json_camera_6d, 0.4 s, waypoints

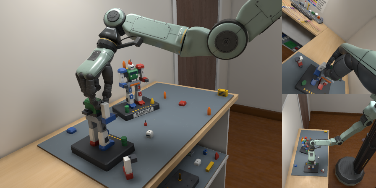R -127 26 707, 6 94 32, -63 29 -72, 7, tips 20 37 148, 21 71 150, 8 54 75, -13 52 68. Base. Camera 476, -8 -93 -36
{"arm": {"position": [-0.127, 0.026, 0.707], "rotation": [0.773, 0.162, -0.613, -0.631, 0.285, -0.721], "gripper": 0.007, "thumb": [0.020, 0.037, 0.148], "index": [0.021, 0.071, 0.150], "middle": [0.008, 0.054, 0.075], "ring": [-0.013, 0.052, 0.068]}, "base": [0.000, 0.000, 0.000]}

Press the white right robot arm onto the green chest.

{"arm": {"position": [-0.128, 0.021, 0.706], "rotation": [0.772, 0.151, -0.617, -0.632, 0.285, -0.721], "gripper": 0.000, "thumb": [0.024, 0.063, 0.139], "index": [0.025, 0.046, 0.140], "middle": [0.008, 0.054, 0.075], "ring": [-0.013, 0.052, 0.068]}, "base": [0.000, 0.000, 0.000]}
